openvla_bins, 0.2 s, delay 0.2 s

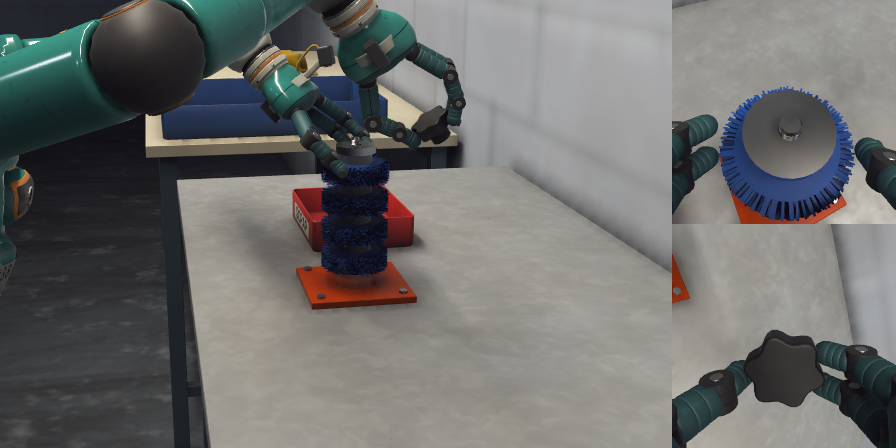R 110 -117 1114, 58 71 40, 81 -54 -23, 37, tips 0 -28 145, 12 27 146, -12 25 146. L 19 -88 1262, 69 73 -1, -30 27 -92, 90, tips 0 56 146, 12 -51 147, -12 -52 147. Base. Camera 464, 0 -96 -29

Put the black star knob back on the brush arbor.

120 121 139 116 104 139 46 128 128 128 128 128 128 128 128 128 104 107 138 128 127 127 213 128 128 128 128 128 128 128 128 128 128 128 128
